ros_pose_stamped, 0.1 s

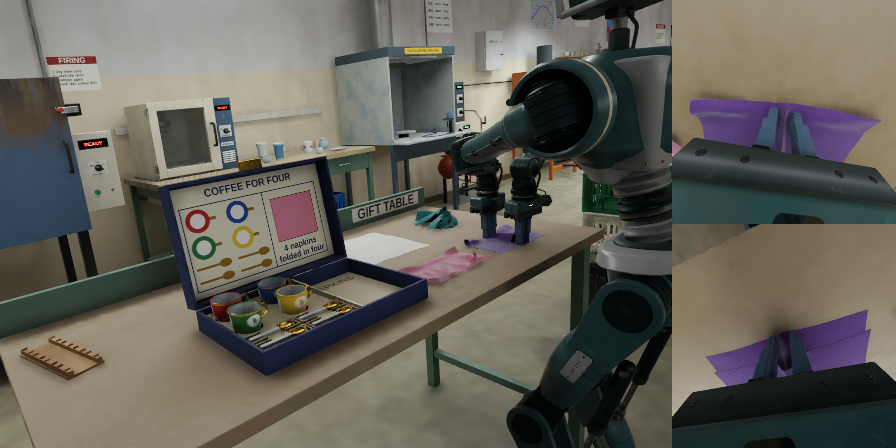R 318 -148 13, 3 0 -100, 13 99 0, 17. L 433 -160 14, -3 0 -100, -12 -99 0, 19. Base. Camera -377 1126 449, 75 -62 -24, -66 -75 -10
right_pose: {position: {x: 0.3184, y: -0.1477, z: 0.0134}, orientation: {x: 0.064, y: 0.998, z: 0.001, w: 0.016}}
right_gripper: {position: 0.0171}
left_pose: {position: {x: 0.4332, y: -0.1595, z: 0.0137}, orientation: {x: -0.998, y: 0.061, z: 0.016, w: 0.001}}
left_gripper: {position: 0.0190}
base: {forward: 0.0000, left: 0.0000, turn_left: 0.000}

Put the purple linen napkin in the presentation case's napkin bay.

right_pose: {position: {x: 0.3184, y: -0.1485, z: 0.0104}, orientation: {x: 0.064, y: 0.998, z: -0.002, w: 0.016}}
right_gripper: {position: 0.0114}
left_pose: {position: {x: 0.4341, y: -0.1588, z: 0.0117}, orientation: {x: -0.998, y: 0.059, z: 0.019, w: 0.003}}
left_gripper: {position: 0.0132}
base: {forward: 0.0000, left: 0.0002, turn_left: 0.000}
